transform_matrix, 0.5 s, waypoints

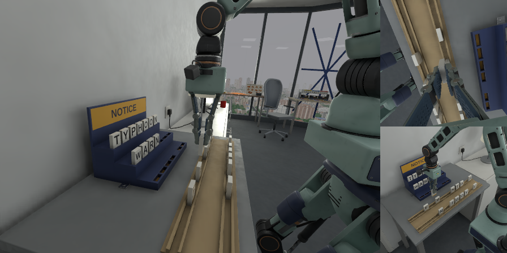R 442 102 157, -2 2 -100, 100 -2 -2, 11. Base. Camera 392 544 312, 18 -94 -28, -98 -21 6
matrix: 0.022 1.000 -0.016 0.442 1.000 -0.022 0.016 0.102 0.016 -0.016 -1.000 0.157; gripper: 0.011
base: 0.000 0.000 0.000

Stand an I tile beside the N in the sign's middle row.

matrix: 0.021 1.000 -0.009 0.584 1.000 -0.021 0.006 -0.022 0.006 -0.009 -1.000 0.169; gripper: 0.000
